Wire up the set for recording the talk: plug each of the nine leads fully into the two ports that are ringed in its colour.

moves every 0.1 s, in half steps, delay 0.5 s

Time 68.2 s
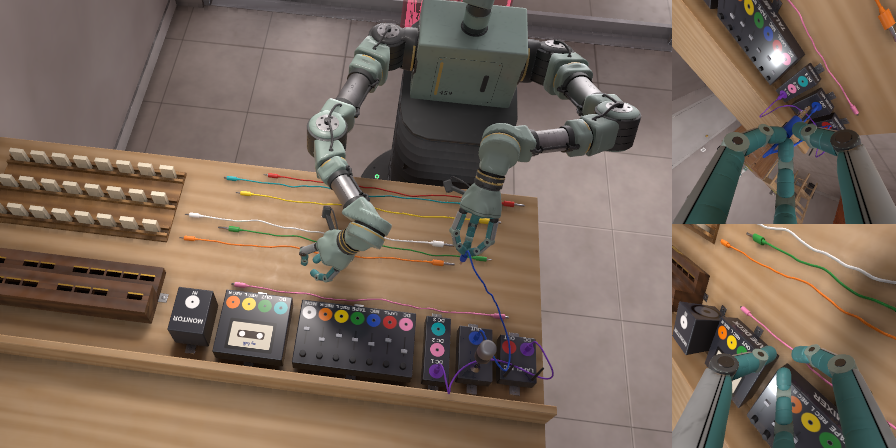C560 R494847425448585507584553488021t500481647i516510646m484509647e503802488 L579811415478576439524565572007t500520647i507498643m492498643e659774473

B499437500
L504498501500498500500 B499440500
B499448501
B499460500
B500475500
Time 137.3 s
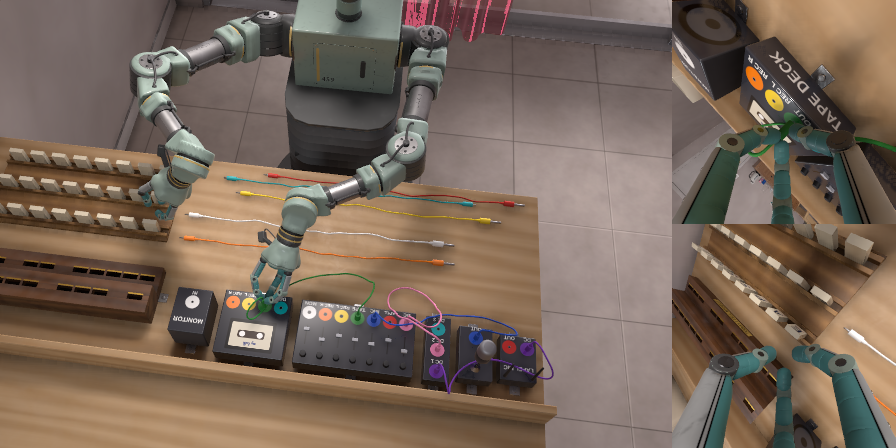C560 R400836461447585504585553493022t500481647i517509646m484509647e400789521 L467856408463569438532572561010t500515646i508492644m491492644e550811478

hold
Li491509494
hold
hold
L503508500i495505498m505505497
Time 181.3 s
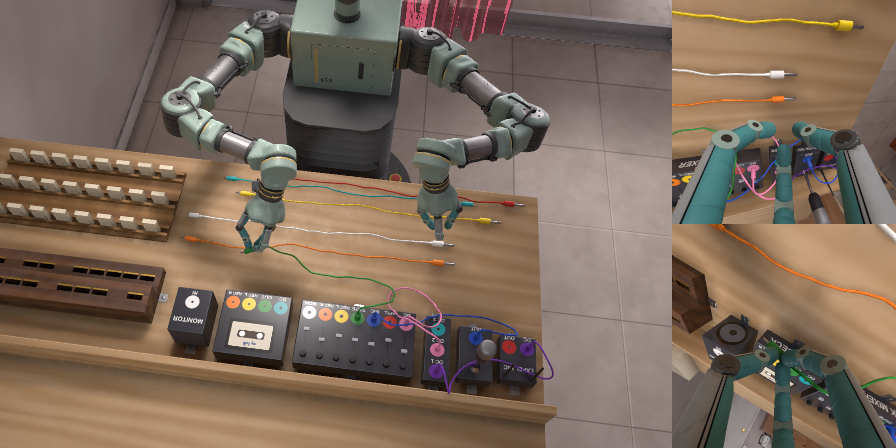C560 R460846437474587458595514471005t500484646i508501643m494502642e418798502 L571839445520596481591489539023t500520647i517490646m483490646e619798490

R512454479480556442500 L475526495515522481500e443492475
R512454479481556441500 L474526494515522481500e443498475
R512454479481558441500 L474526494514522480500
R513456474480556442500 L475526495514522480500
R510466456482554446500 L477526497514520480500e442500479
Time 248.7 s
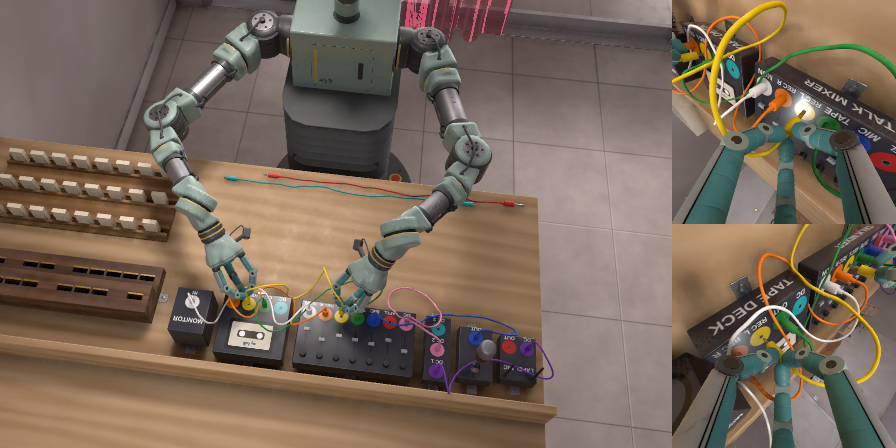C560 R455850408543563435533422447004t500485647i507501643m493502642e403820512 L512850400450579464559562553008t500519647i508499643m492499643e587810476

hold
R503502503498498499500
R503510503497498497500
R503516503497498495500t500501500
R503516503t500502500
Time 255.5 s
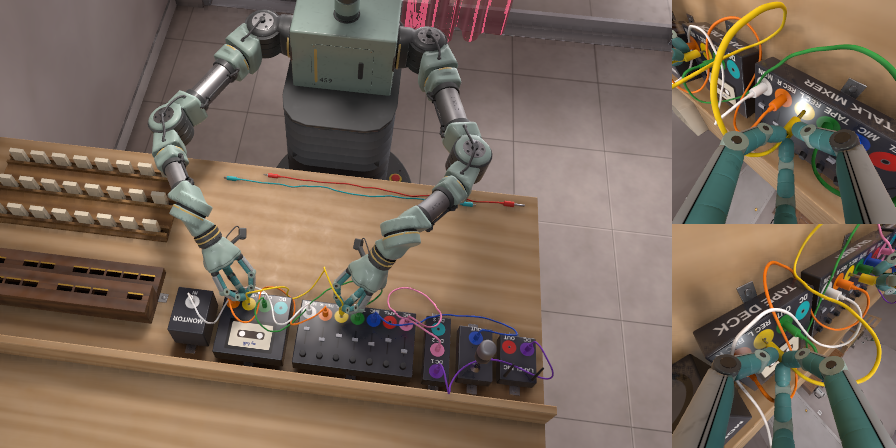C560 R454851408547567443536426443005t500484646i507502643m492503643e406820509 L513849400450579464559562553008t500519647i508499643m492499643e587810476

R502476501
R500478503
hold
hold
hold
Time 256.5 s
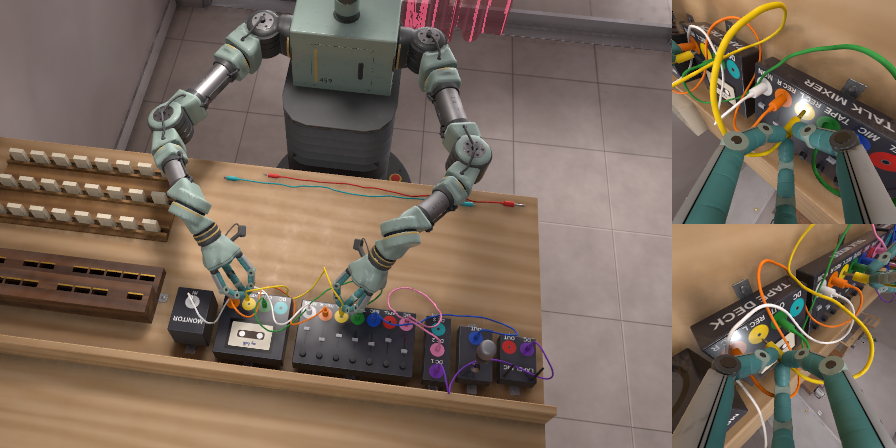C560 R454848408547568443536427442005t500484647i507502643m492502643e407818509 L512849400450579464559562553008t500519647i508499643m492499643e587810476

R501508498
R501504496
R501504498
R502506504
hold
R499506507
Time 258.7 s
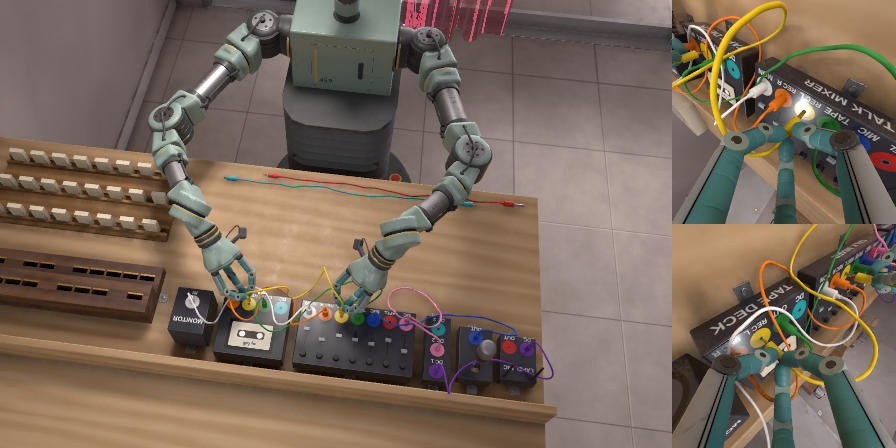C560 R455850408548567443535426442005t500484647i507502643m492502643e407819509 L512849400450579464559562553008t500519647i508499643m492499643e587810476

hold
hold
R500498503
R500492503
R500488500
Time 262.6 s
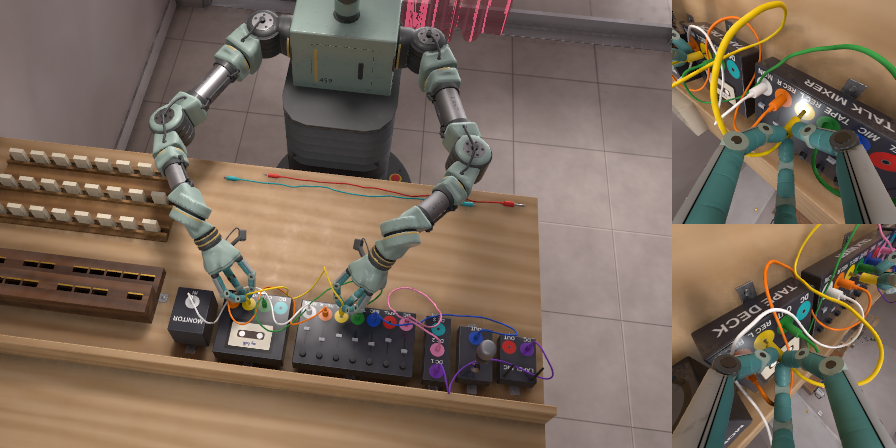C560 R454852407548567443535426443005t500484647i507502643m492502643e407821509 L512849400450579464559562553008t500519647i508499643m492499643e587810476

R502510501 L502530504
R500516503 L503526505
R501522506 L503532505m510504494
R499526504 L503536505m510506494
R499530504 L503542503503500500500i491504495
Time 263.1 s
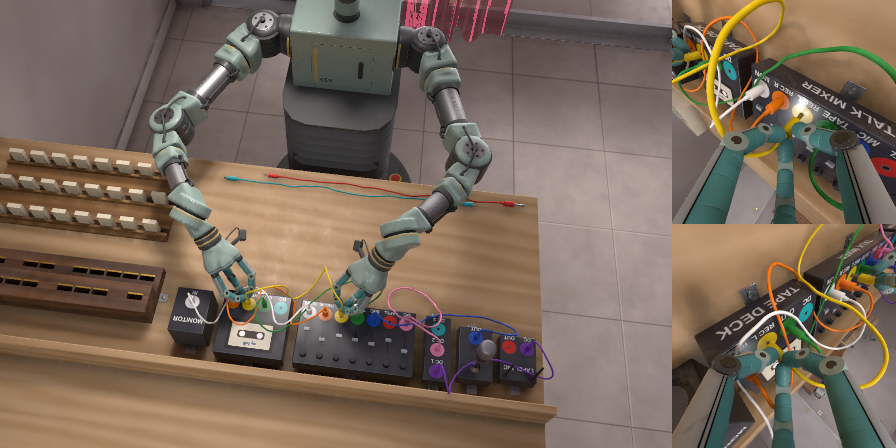C560 R454853408548567443535426443005t500484647i507502643m493503643e407821509 L512851400450578463558562552008t500519647i508498643m492497643e587812476

R499532504 L503546503
R500532503 L503542503
L502526504
hold
hold
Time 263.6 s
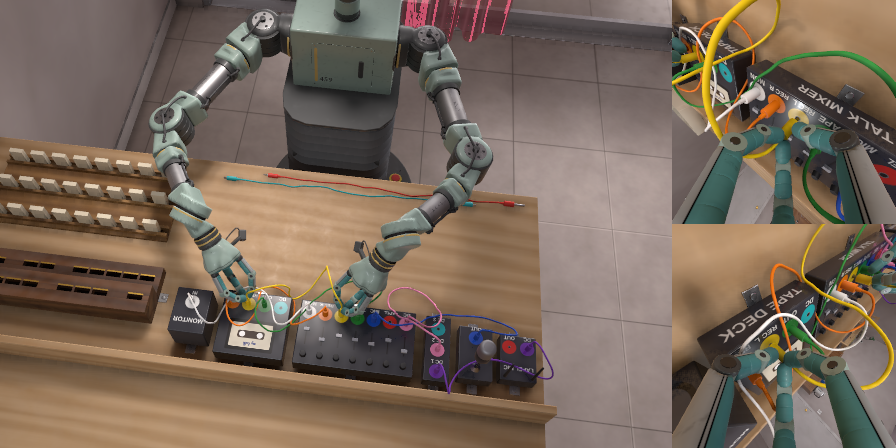C560 R454855409548566442535425443007t500484647i508504644m493505643e406823510 L513854401449577463558563552010t500519647i508496643m492494643e588814476

R504508495t500497500i509503503m490502504 L497510500i510495503m491497503
R505494494i510504503m488502504 L497498497i512494504m489497504
R504486495t500498500i511504503m487502505 L498488499i513493504m488496504
R500472503i508503502m491501503 L505470504m492497503
R489462520i502501501 L516454518i501499500m499499500
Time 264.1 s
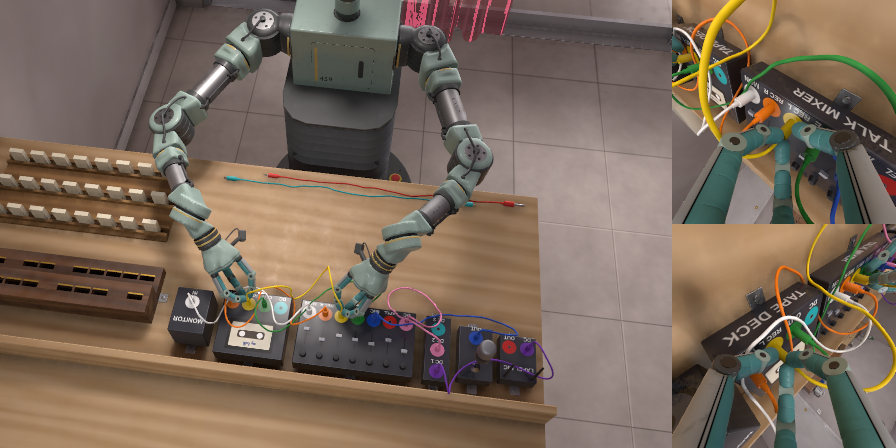C560 R454856409548566442535425444008t500484647i508506644m493508643e406824510 L513856401448577463557564552010t500519647i508495643m491493643e589816476

R479452535499498502500i498499500 L527444530498500499500i498501499m503501499
R469442554504494508500m499500500 L534440551502504491500i497502500e536452509
R461442574508488519500i497499499m504499499 L538442574507510482500i498501500
R457460597515478535500m505499498 L540462607514518467500
R458482615521470548500 L540484635517524457500
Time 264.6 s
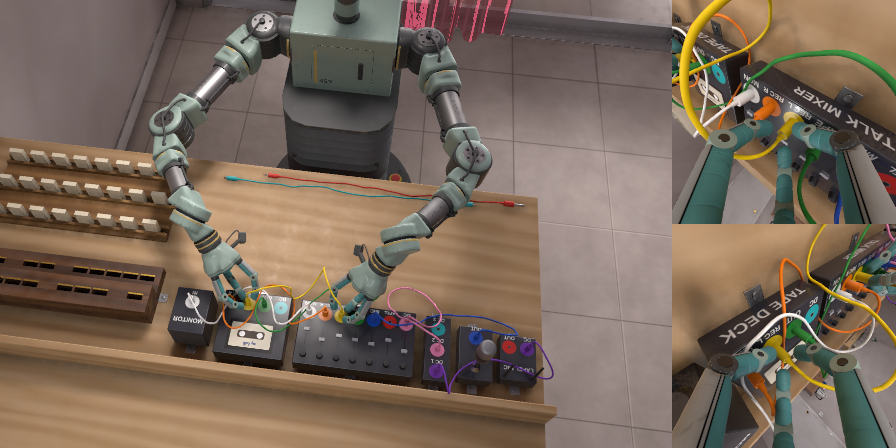C560 R454855408548567443535427442026t500482647i519511647m480510648e406823509 L513856400449578464558562553028t500519647i520488647m479489648e588815476

R458502628526462557500 L539504652519528448500
R460510632528460561500 L536512658520528444500
R458514634528458564500 L538516660521530442500
R458514634527460565500e484442526 L537518661522530441500
R458516634528460567500e488444521 L537518661522530441500e474430510
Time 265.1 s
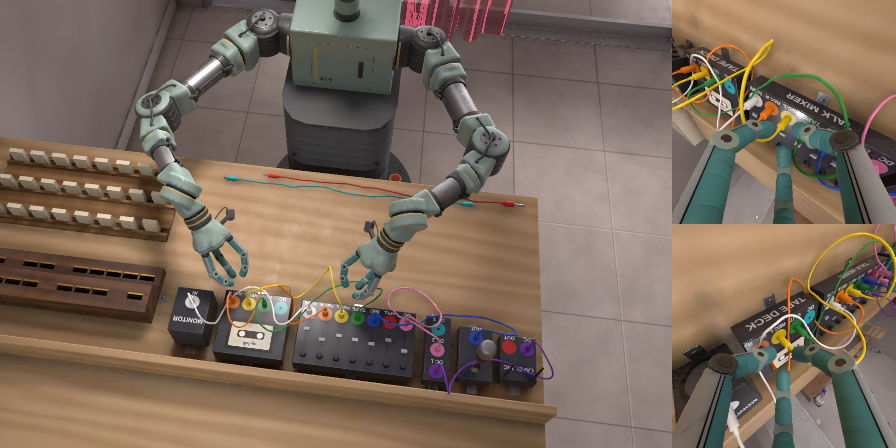C560 R447847421543575450547433442022t500481647i516510647m482509647e399815515 L520846412456584469567554551024t500519647i518490647m483490647e597805478

R460516635530460565500 L535518663522530441500
R462516636530460565500 L535516663521530442500
R462516636530458565500 L535516663521530442500
R462518636530458565500 L535520663521530442500
R460518635528458564500 L535518660521528442500
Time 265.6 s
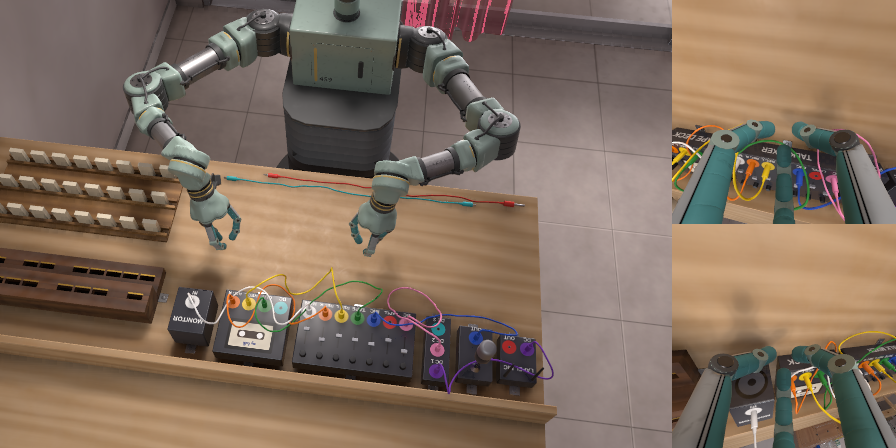C560 R439849446519594473582470451022t500481647i516510646m483509646e393805522 L528849443485598486589519540024t500519647i518490647m483490647e601793482

R462516629528462561500 L535518654521526445500
R466516622526464557500 L532516642519524448500
R472512601522470549500 L528514618517520457500e407478497
R480510579517476539500 L522510590514516467500
R488504550 L516506557508510481500
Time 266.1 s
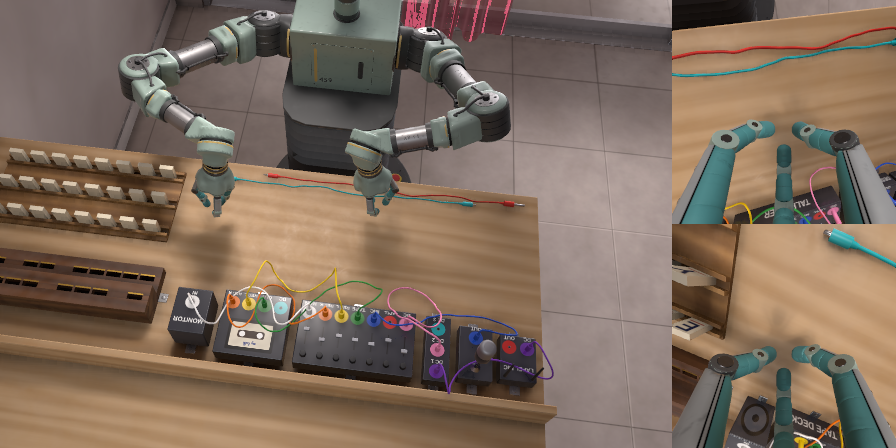C560 R431853473481598492595516474022t500481647i516510646m483509646e391795527 L537853474522597497595479522024t500519647i518490647m483490647e593779484

L509502530
R498498512503498505500
hold
hold
R503498503500500500500
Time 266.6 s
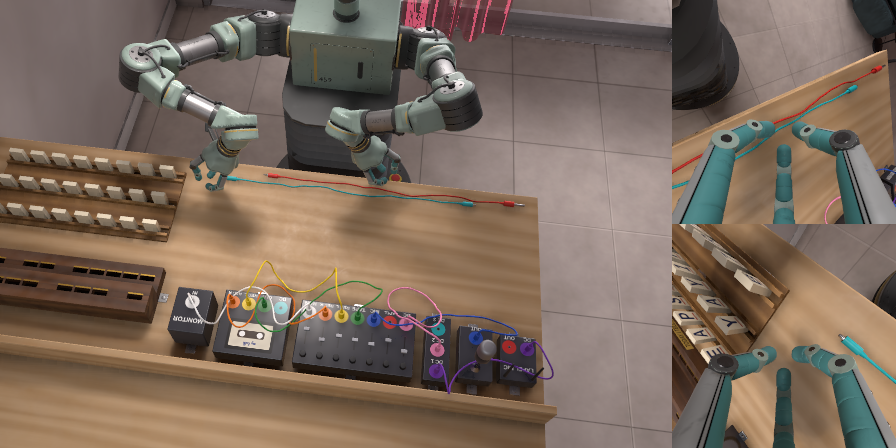C560 R424856494450587498587550499022t500481647i516510646m483509646e393787527 L543856498550586502586450504024t500519647i518490647m483490647e575771484

B500503499
B499510497
R504496501 B498522494
B497534490
B496545487
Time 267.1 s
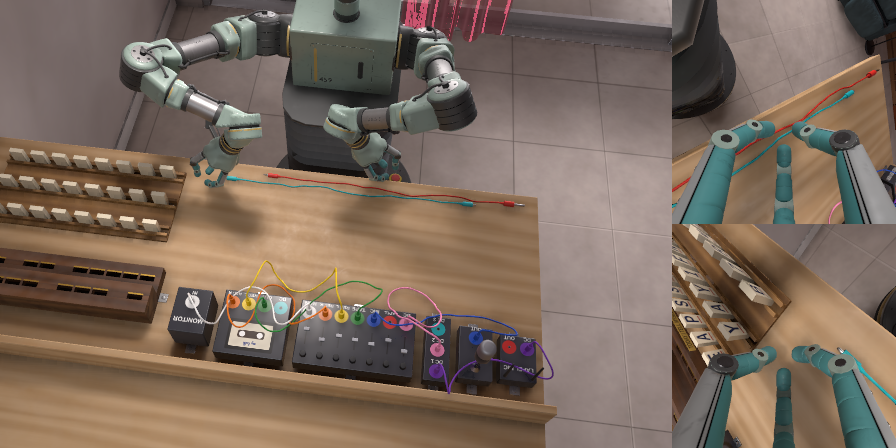C560 R423857496447585499585553502022t500481647i516510646m483509646e394786527 L544856501553585502585447503024t500519647i518490647m483490647e572771484

B495555484
B495562482
B495567480
B495570480
B495572479
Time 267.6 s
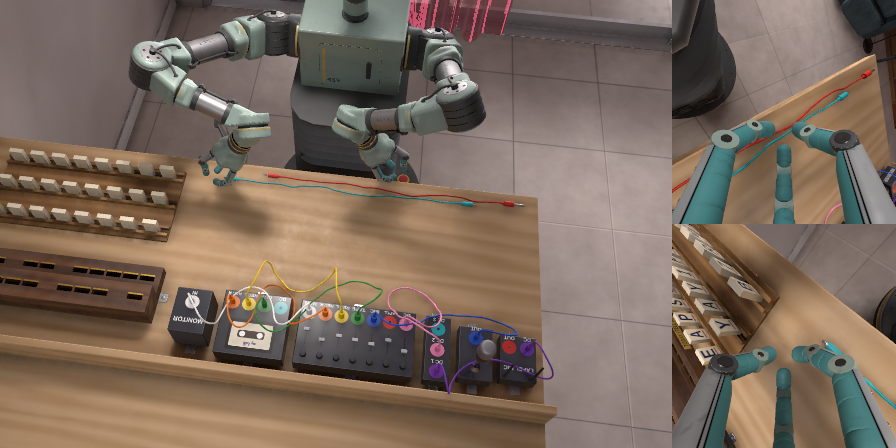C560 R430857498448585500585552500022t500481647i516510646m483509646e401786528 L551856500553585500585447501024t500519647i518490647m483490647e578771483

B495571480
B495568480
B495562482
B495555484
B496546487
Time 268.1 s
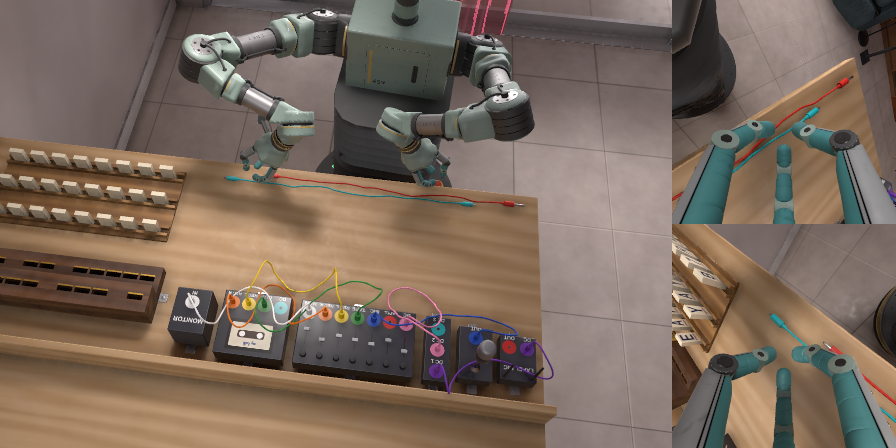C560 R455856500448585503585553495022t500481647i516510646m483509646e428786533 L575856496553585498585447496024t500519647i518490647m483490647e602771477

B497536490
B498524493
B499511497
hold
hold
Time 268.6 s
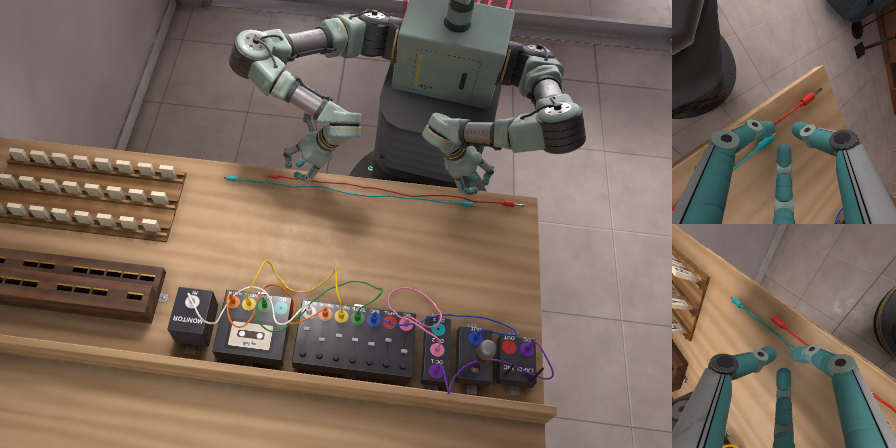C560 R485856502448585507584553489022t500481647i516510646m483509646e458786536 L605856488552585494585448490024t500519647i518490647m483490647e627771469

hold
hold
L507500501500500500500
hold
hold
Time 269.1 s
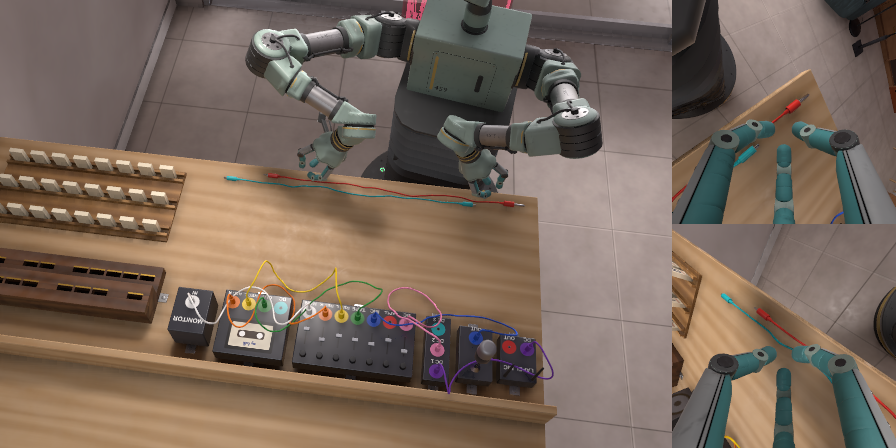C560 R491856502448585508584553488022t500481647i516510646m483509646e467786537 L611856487552585493584448488024t500519647i518490647m483490647e636771466

hold
hold
hold
hold
R481498508
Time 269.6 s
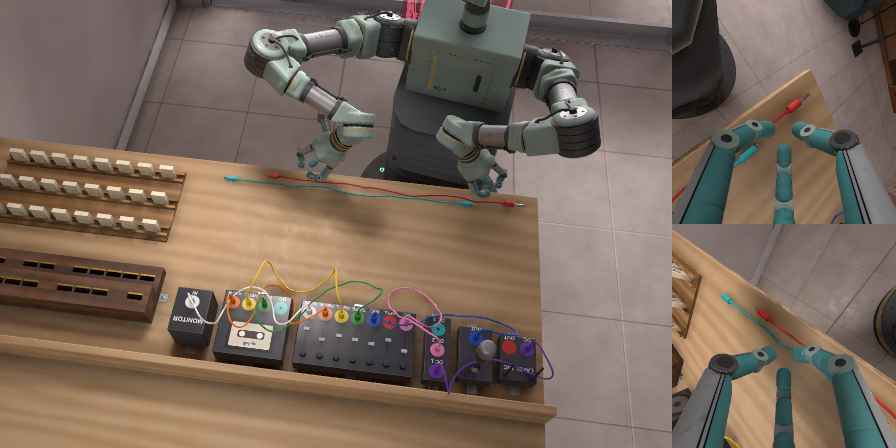C560 R491856502448585508584553488022t500481647i516510646m483509646e467786537 L611856487552585493584447488024t500519647i518490647m483490647e636771466

R461498513 L501500498
R445498517
R445498517 L498502499
R461498513 L500500500
hold
R495496503
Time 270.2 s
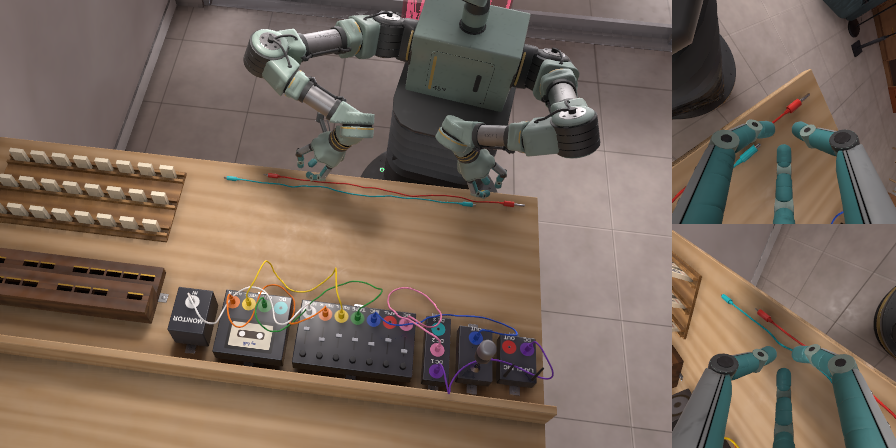C560 R490857502448585508584553488022t500481647i516510646m483509646e467786537 L611856487552585493584447488024t500519647i518490647m483490647e635771466

hold
hold
hold
R475512505510500500500
R451526509521498499500
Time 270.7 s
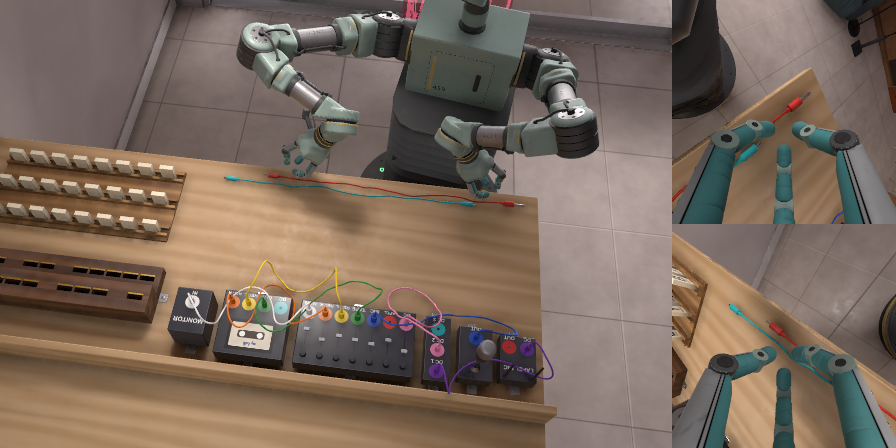C560 R481857505448585508584552488022t500481647i516510646m483509646e462789546 L610857486552585493584447488024t500519647i518490647m483490647e635771466

R429540512530498498500
R426544512532498498500
R440546511524498499500
R458548507
R478542505
R490534500
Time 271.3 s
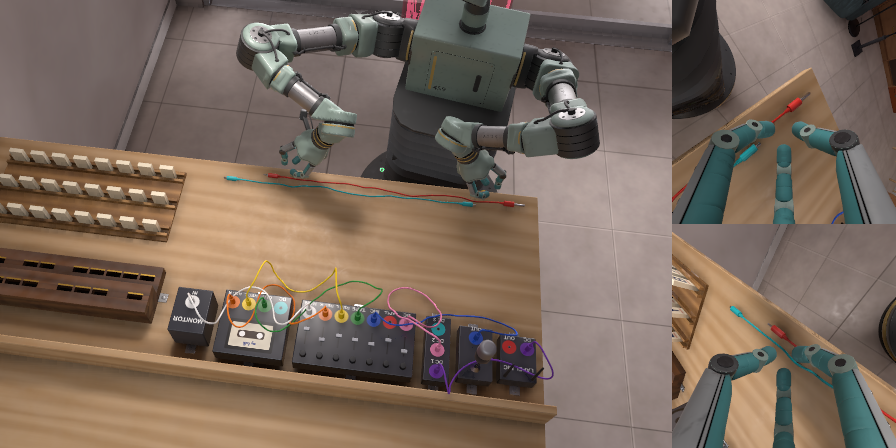C560 R479858505448585511584553490022t500481647i516510646m483509646e461791547 L611857486552585493584447488024t500519647i518490647m483490647e635771466

R496520489
R498510480
R500502477e505516481
R501498480
R502490488
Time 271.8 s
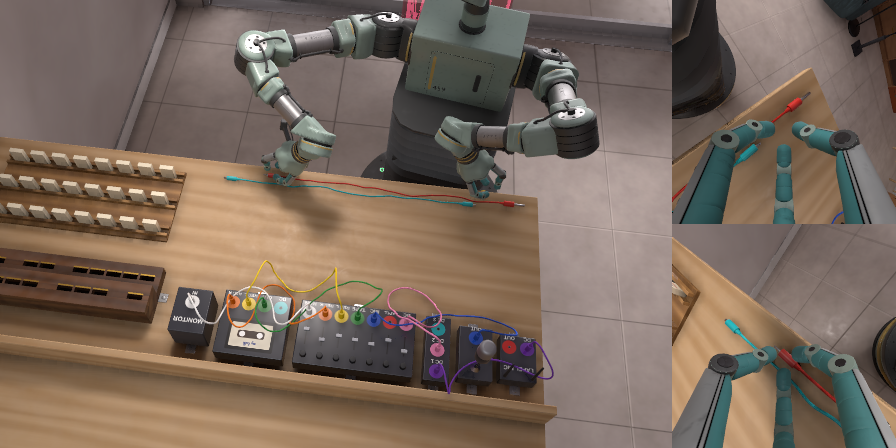C560 R468867507449583523585553499022t500481647i516510646m483509646e459799549 L610857486552585493584447488024t500519647i518490647m483490647e635771466

R502480494
R506460499497500500500
R516444500494500501500
R547436502483500502500
R579438505475500503500
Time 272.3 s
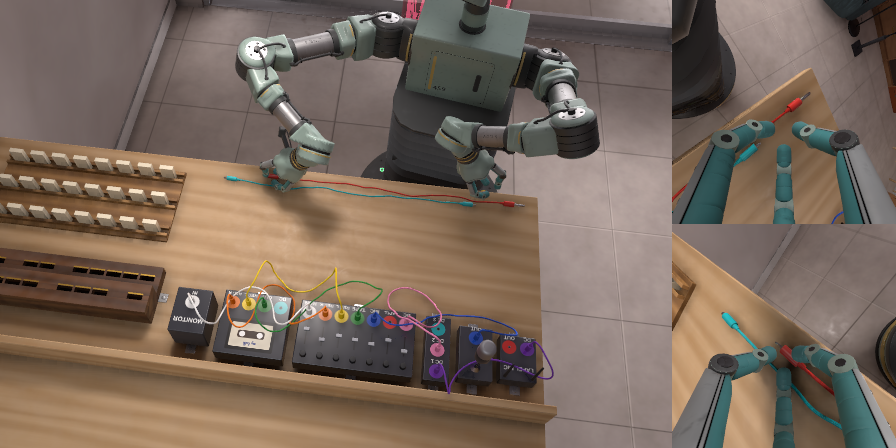C560 R466871504449583523585553499021t500481647i517509646m485509646e459802547 L611857486552585493584447488024t500519647i518490647m483490647e635771466

R591448505471500504500
R584458504473500504500
R557474503482500503500
hold
hold
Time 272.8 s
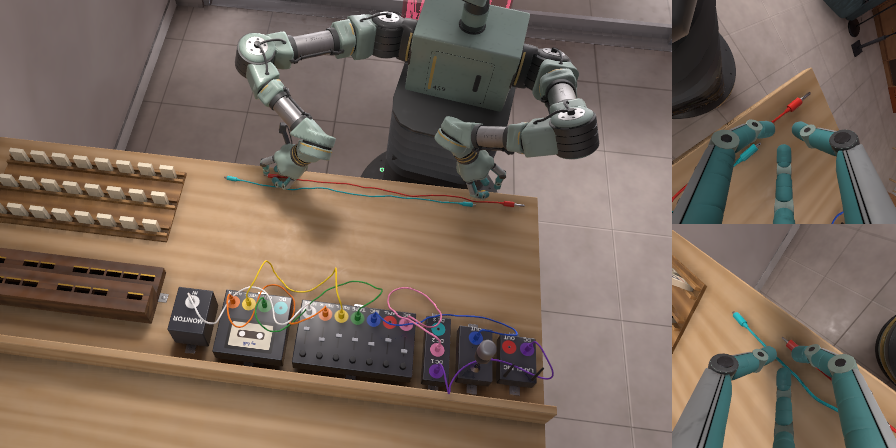C560 R468864503449583521585553497021t500481647i516509646m484509646e459798547 L611857486552585493584447488024t500519647i518490647m483490647e635771466

hold
R503496503
hold
R495504503499500507500 L513508500498500493500
R478522511501500521500 L528524497496500479500
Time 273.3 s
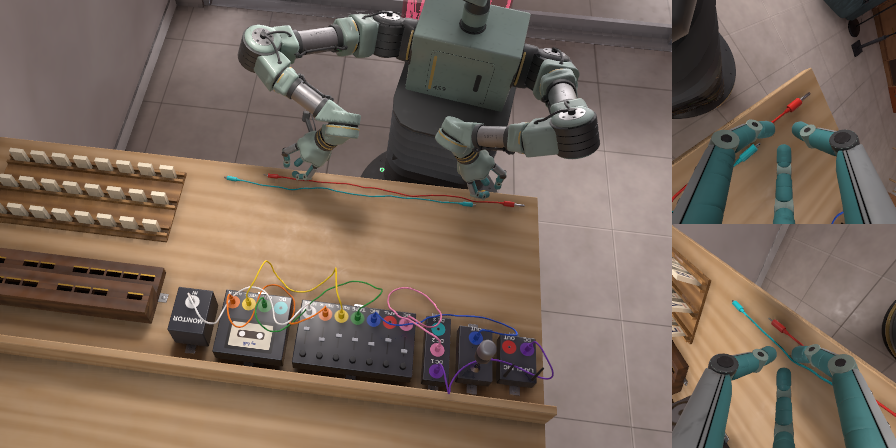C560 R482857503446584507583554489021t500481647i516509646m484509646e463789544 L611857486552585493584447488024t500519647i518490647m483490647e635771466

R463542517504500534500 L545544495495500465500
R454556519506498541500 L555556493494500457500
R455560517504498537500 L555562493495500462500
R466558514503498525500e502548476 L545560495497502475500
R477548510 L532552498
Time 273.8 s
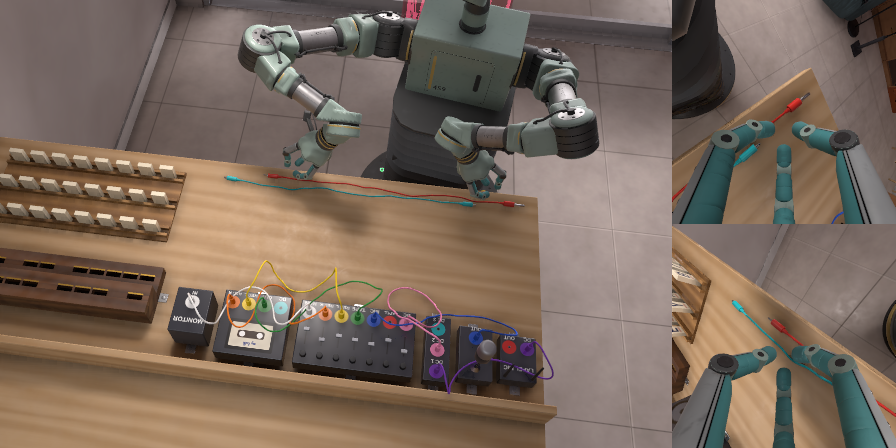C560 R482857503446584507583554489021t500481647i516509646m484509646e463789544 L611857486553585493584447489024t500519647i518490647m483490647e635771466

R488536506 L521540499
R493524505 L513526500498500499500
R497512503
Li500499500
Li500497501
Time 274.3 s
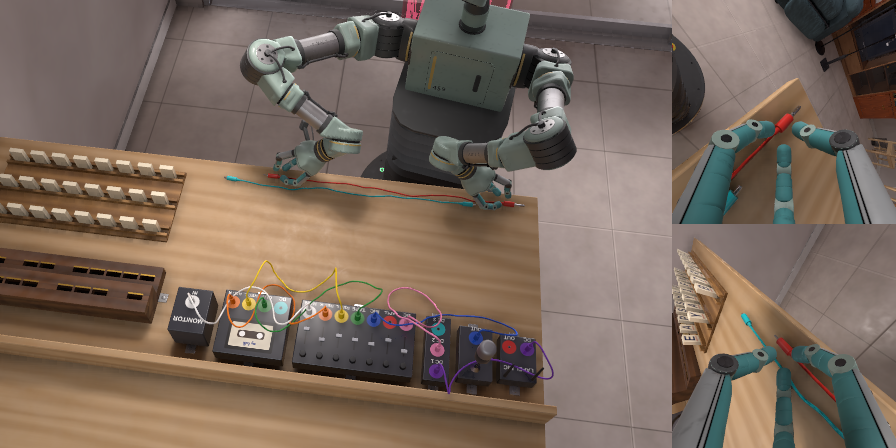C560 R473868506428569509569572491021t500481647i516509646m484509646e465793538 L621868484571569490569428491024t500519647i518490647m483490647e624779465

Ri501502501m500502501 Lm500497501
Li501495501m500496501
Ri501503501m500503501 Li489504500m511504500
Ri501504502 Li481508491m519508491
Rm499504502 Li483507491m516507491
L502500501i488505492m512505492
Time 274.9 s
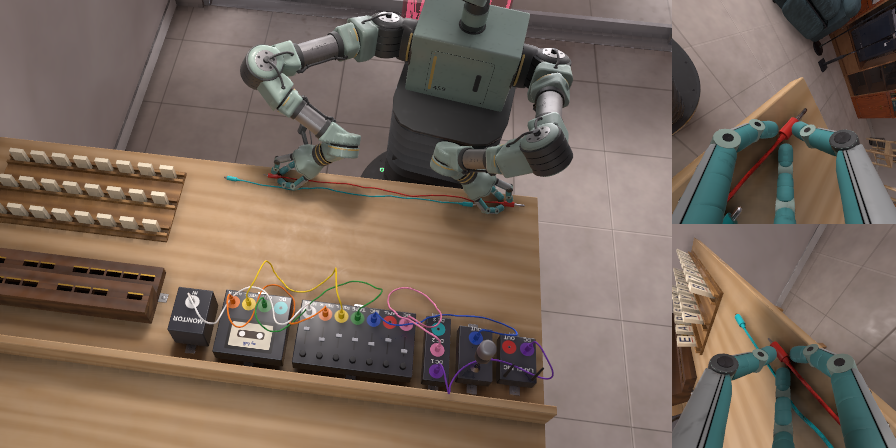C560 R471872507428568508568573491020t500481647i515508646m484508646e464799538 L622872484572568489568427491021t500519647i516493646m483493646e623784463

Ri501505502m499505502 Li489501494m511502494
Lt500500499
R500502503i501506501m498505501
hold
Rm498506501 Lt500498499
Ri501506502
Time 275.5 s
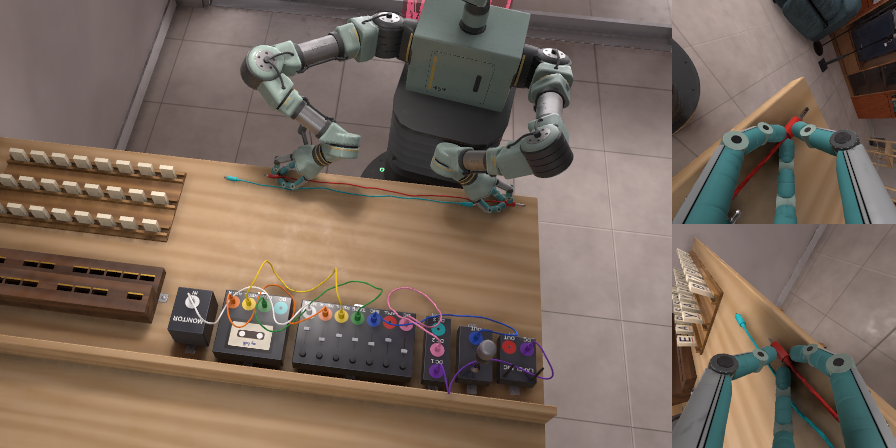C560 R471872506428568509568573491019t500482647i516507646m485507646e464799538 L623872484572568490568427491009t500519647i509499643m491499643e623784463

Ri501507502m497506502
hold
Ri502507502m497506502
Rm497507502
Ri502508502
hold
hold
Ri502508502 L501498498
Ri502509502m496507502
Rm496508502
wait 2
Rt500503500i483491492m517491493
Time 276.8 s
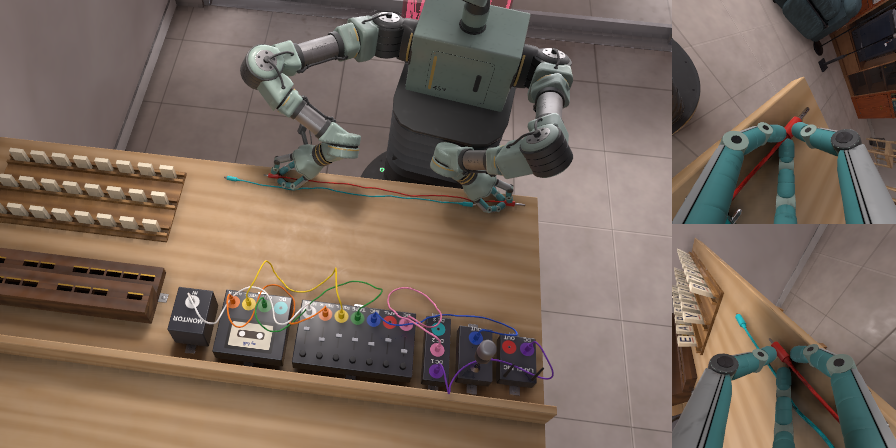C560 R471871507427568509568573491020t500482647i516508646m485508646e464799538 L623872484572568489568427491009t500519646i509499643m491499643e623784463

Ri481490490m518490490
Ri485490491m515491491
Ri489496494m511496494
Rm510499496
Ri488498495
Ri488497494
hold
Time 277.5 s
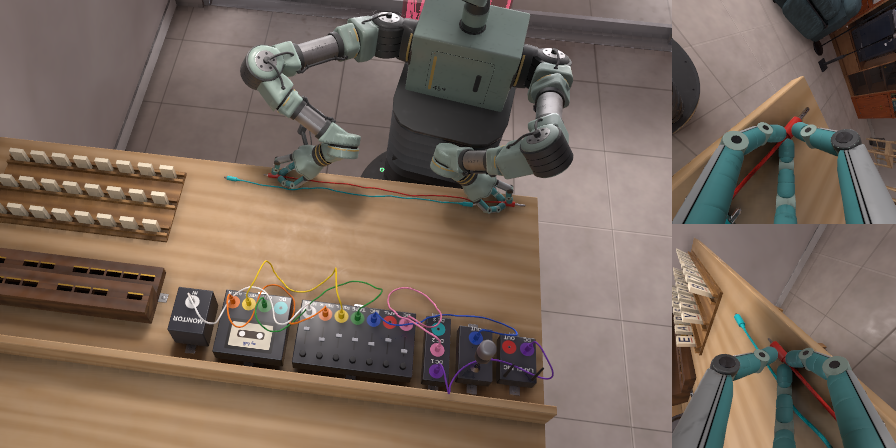C560 R471872507428568509568573491007t500484647i508503643m492504643e464799538 L622873484572568490568427491009t500519646i509499643m491499643e623784463

Ri488496494
hold
hold
R509474502497504497500 L495470503498498506500e516480503
R515452497492508491500 L483440499496494515500
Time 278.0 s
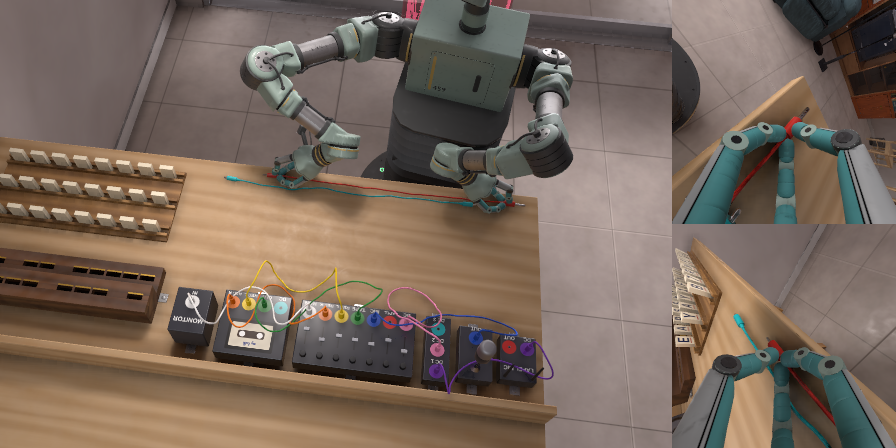C560 R471872507428568509568573491004t500484647i507500643m492501643e464799538 L622872484572568490568427491009t500519646i509499643m491498643e623784463

R525424485484516485500 L458414479492486529500
R531412468476522478500 L436406456488480544500
R535408444471528472500 L414412425484476554500
R536414421467532468500 L400420404482474560500e586466505
R537420404463536463500 L393426390481472565500
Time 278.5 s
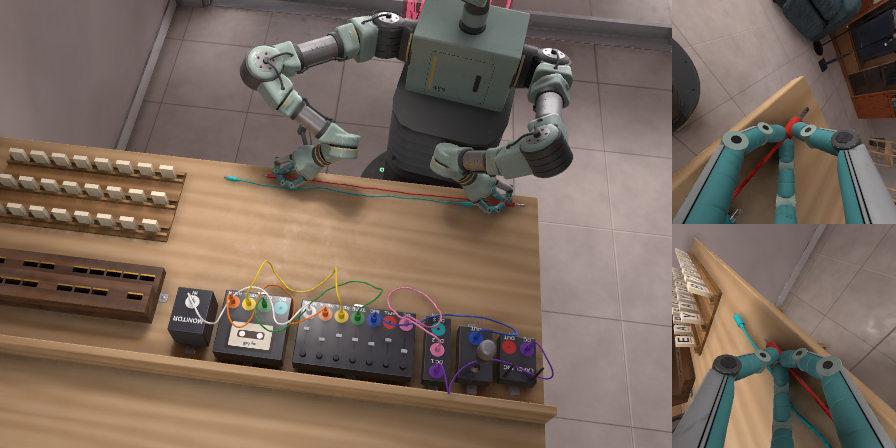C560 R471872507428569509568573491004t500484647i506500643m491501644e464799538 L622872484572568490568427491009t500519646i509499643m491498643e624784463

R536426395462536461500 L391430386480470566500
R536426392461536463500 L391432386480470566500
R534426394461536463500e513496477 L390432388478470565500
R536426395461536463500e516496474 L390434388478472565500
R536428395461536463500 L390434388478470565500
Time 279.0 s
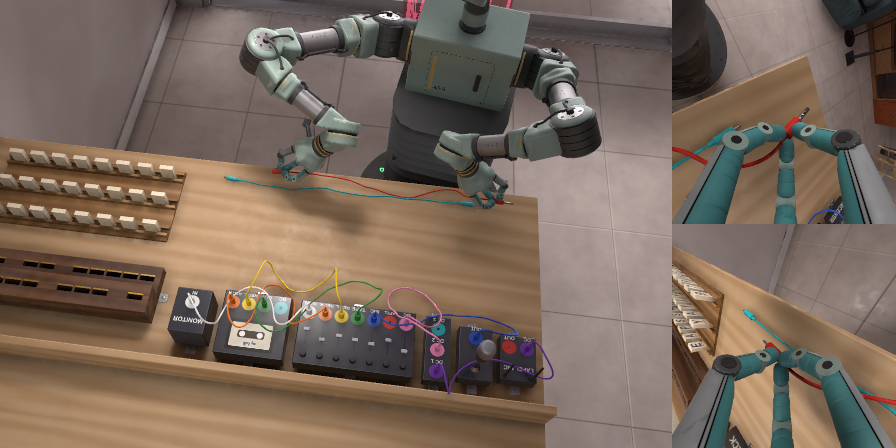C560 R477857499440579507575560471004t500484647i506499643m491501644e464788541 L609857475552585491585448505009t500519646i509499643m491498643e637771466

R534430394461536463500 L390436388479470568500
R534430394461536463500 L390438388479470568500
R536430395461536463500 L390438388479472568500
R535430397461536463500 L390438388479472568500
R538430397459536462500 L387440388480472566500
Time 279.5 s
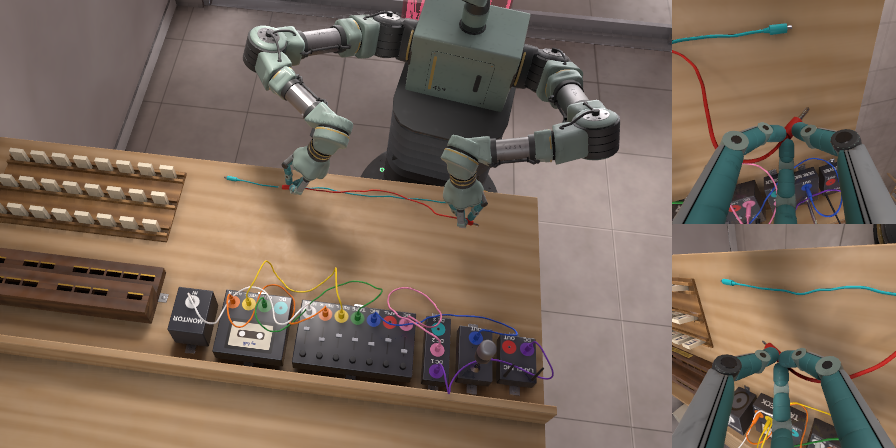C560 R484844478462592497575529440004t500484647i505499643m491501644e467785538 L585844453513598487596491528009t500519646i509499643m491498643e647772465

R535430397459536462500 L391446386480472563500
R538430397459536462500 L404464381482476555500
R536430398461536463500 L420488376486482543500
R538432397461536463500 L446522382490488528500
R536432398462536464500 L468552394
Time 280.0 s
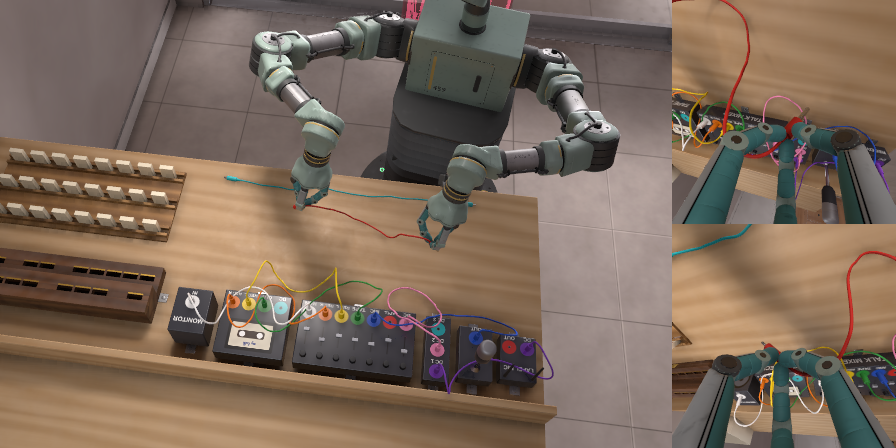C560 R490832459481596481562497422004t500484647i505499643m491501644e471783533 L565833433478594475585531543009t500519646i509499643m491498643e646778462

R534436404464534465500 L483578422
R531442417467530471500 L492592450
R526454433472524475500 L497590475
R520464450477520481500 L498580490
R514476470 L500554497
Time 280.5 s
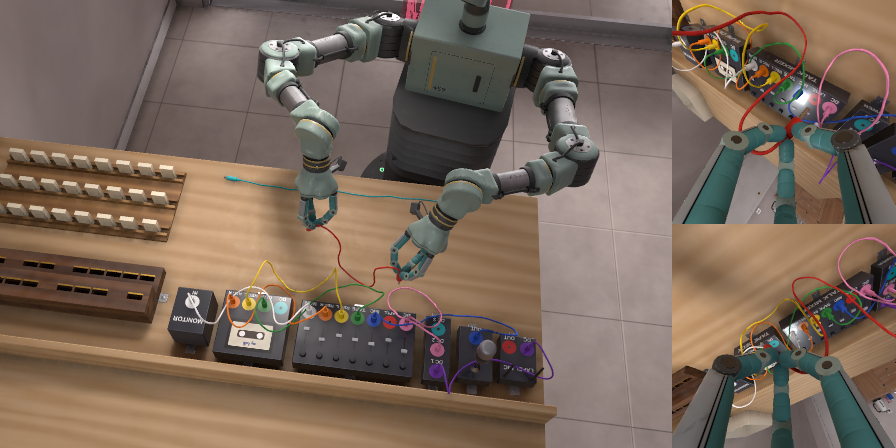C560 R496819437497591458536462415004t500484647i505499643m491501644e476783526 L544825409451577460559563550009t500519646i509499643m491498643e637789459

hold
R505492497
hold
hold
hold
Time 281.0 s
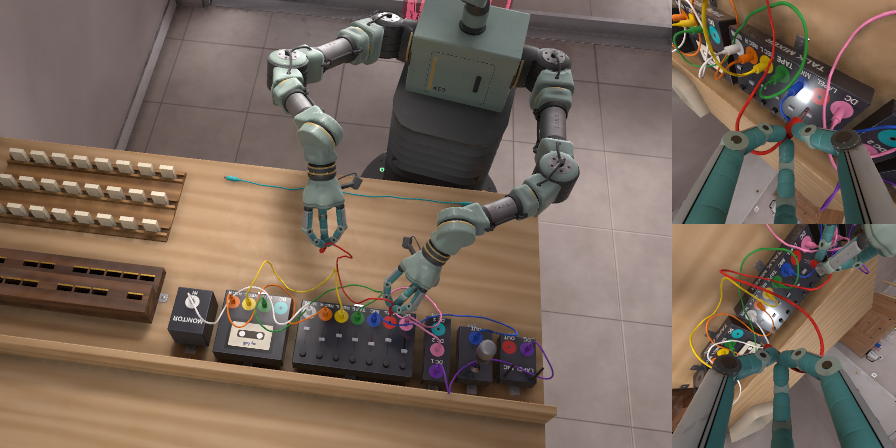C560 R502807418504578438506438422004t500484647i505499643m491501644e481783520 L540841395449575458555567550009t500519646i509499643m491498643e631802457

hold
hold
L503496505
hold
hold
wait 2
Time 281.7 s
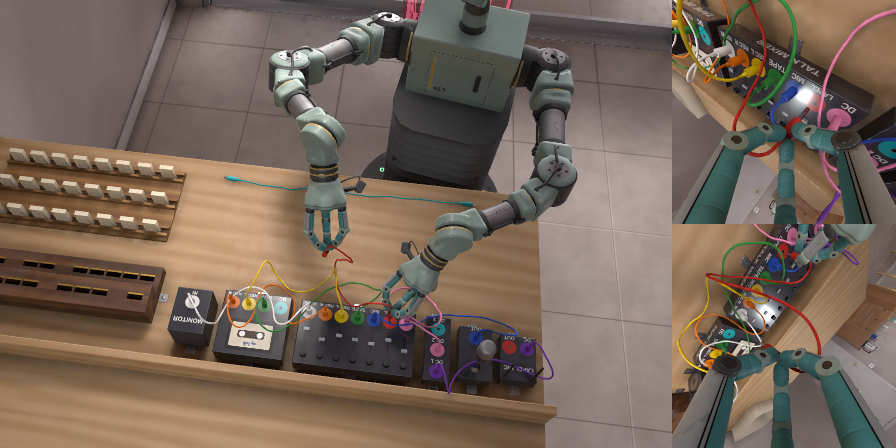C560 R503806416504576435503435424004t500484647i505499643m491501644e482783519 L540845395449574457555567550009t500519646i509499643m491498643e631804457

L505506504499500502500
L507516503
L509522505
L507520503499500502500
L505516504
L505514504
hold
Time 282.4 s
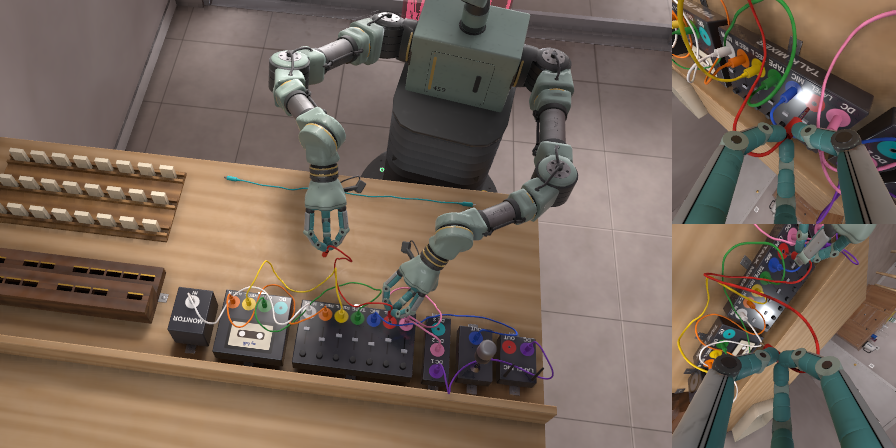C560 R503806416504576435503435424004t500484647i505499643m491501644e482783519 L540845395448574457555567550009t500519646i509499643m491498643e632804457

hold
hold
hold
L500504503
L500510503
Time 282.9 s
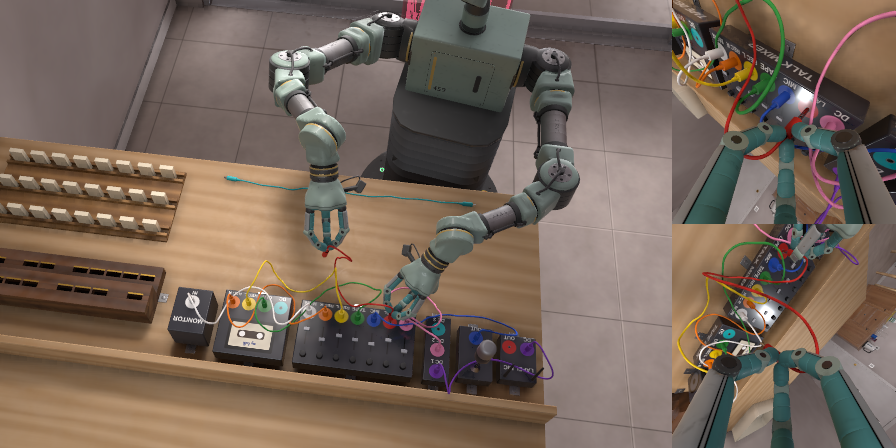C560 R503806416504576435503435424004t500484647i505499643m491501644e482783519 L541849396448574457555568549009t500519646i509499643m491498643e634807456

L500516503e493508502
L503518503
L505520504
L505524504
L505528504
L503526503t500501501
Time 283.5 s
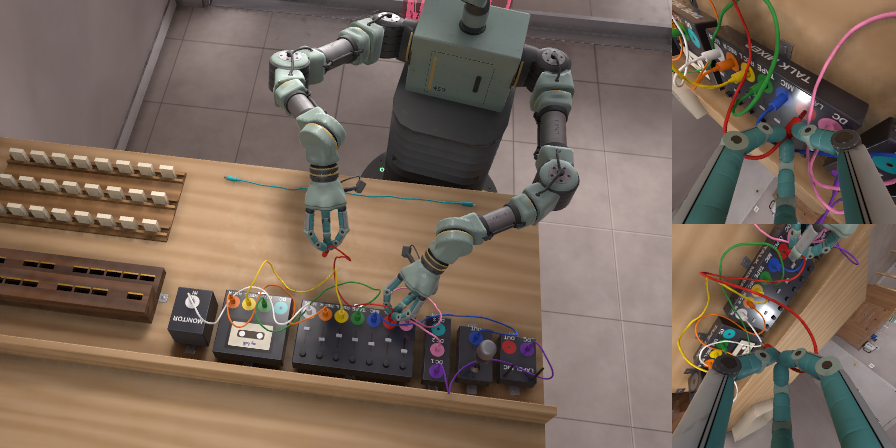C560 R503806416504576435503435424004t500484647i505499643m491501644e482783519 L541851396448574457555568549009t500519646i509499643m491498643e634808456

L505528504
L505534504i489504494m511505494
L505538504m511507493
L505540504i489506493
L503538503i489505494m511507494
